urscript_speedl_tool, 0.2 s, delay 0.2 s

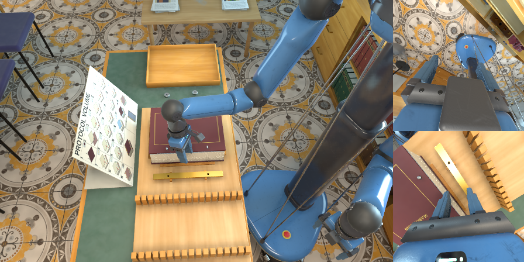R -33 967 541, 18 97 -19, -36 -12 -93, 40. L 416 938 227, 0 100 0, -48 0 88, 94. Base. Camera 1105, 1 83 56, 100 -1 0

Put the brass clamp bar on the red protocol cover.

speedl(in_tool([0.012, 0.034, 0.047, 0.25, -0.31, -0.63]), a=5) # right
rq_move(148) # right
speedl(in_tool([0.000, 0.000, 0.000, 0.00, 0.00, 0.00]), a=5) # left
rq_move(0) # left
set_base([0.000, 0.000, 0.00])
